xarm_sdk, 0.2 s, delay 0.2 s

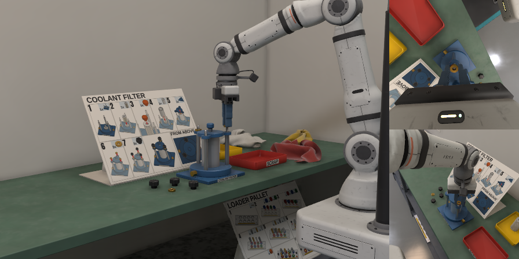R 474 136 173, 0 1 -100, -86 50 1, 20. Camera -603 1277 401, 72 -67 -16, -68 -73 -1
arm.set_servo_cartesian([473.8, 135.5, 173.2, 179.6, 0.2, -120.2])
arm.set_gripper_position(153)

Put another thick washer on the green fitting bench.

arm.set_servo_cartesian([468.8, 153.1, 202.6, 179.6, 0.2, -120.5])
arm.set_gripper_position(121)
